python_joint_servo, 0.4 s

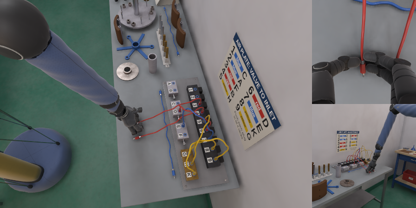R joints 21 103 -99 98 -5 -13 -113, 153 -962 6, 10 -31 -95, -94 -34 0, 9, tips 0 -20 159, 15 7 160, -15 15 160. Torso joints 900. Base. Camera -252 -1130 1041, 46 7 -88, 13 -99 -1
arm.servo_j([0.366, 1.802, -1.735, 1.705, -0.080, -0.228, -1.979])
arm.gripper.move(0.009)
arm.move_thumb(0.000, -0.020, 0.159)
arm.move_index(0.015, 0.007, 0.160)
arm.move_middle(-0.015, 0.015, 0.160)
torso.move(0.900)
base.move(0.000, 0.000, 0.000)

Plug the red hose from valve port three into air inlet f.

arm.servo_j([0.366, 1.808, -1.732, 1.711, -0.083, -0.228, -1.979])
arm.gripper.move(0.000)
arm.move_thumb(0.000, -0.014, 0.157)
arm.move_index(0.015, 0.004, 0.159)
arm.move_middle(-0.015, 0.011, 0.159)
